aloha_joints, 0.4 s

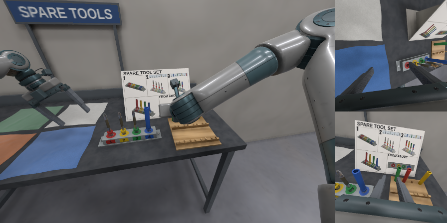R joints 128 29 -122 134 -132 78 -63, 635 -132 143, 85 -3 -53, -4 -100 0, 38. L joints 116 45 -113 72 -49 82 -157, 691 308 130, 0 -42 -91, 1 -91 42, 128. Torso joints 552. Base. Head -11 32. Camera 143 -17 449, 83 -17 -53, -20 -98 0
[2.023, 0.790, -1.972, 1.260, -0.851, 1.426, -2.741, 1.00, 2.227, 0.507, -2.127, 2.345, -2.311, 1.355, -1.092, 0.30, 0.552, 0.000, 0.000, 0.000, -0.201, 0.550]

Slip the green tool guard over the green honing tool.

[2.023, 0.790, -1.971, 1.260, -0.851, 1.427, -2.741, 1.00, 2.154, 0.596, -2.191, 2.219, -2.425, 1.230, -1.204, 0.30, 0.551, 0.000, 0.000, 0.000, -0.201, 0.550]
